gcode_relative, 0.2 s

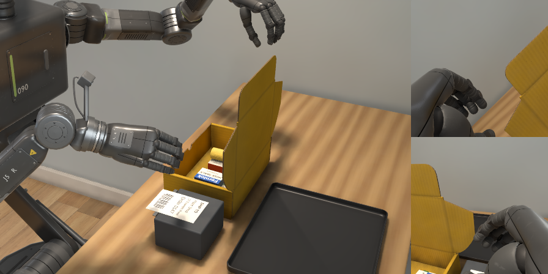R 538 -131 216, 22 69 -69, 96 -4 27, 41, tips 15 18 125, 21 75 125, 4 74 125, -13 75 122, -28 77 110. L 593 294 320, 38 -11 -92, -87 28 -40, 30, tips 15 -25 125, 21 -69 126, 4 -70 125, -12 -70 122, -27 -72 109. Base. Camera 964 -872 753, -36 78 -51, 91 42 1

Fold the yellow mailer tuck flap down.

T1 G91 G1 X30.0 Y1.6 Z-0.8 A4.5 B3.3 C-5.6 S41.5
T2 G91 G1 X2.8 Y-43.0 Z10.8 A-0.2 B-0.5 C6.1 S29.8
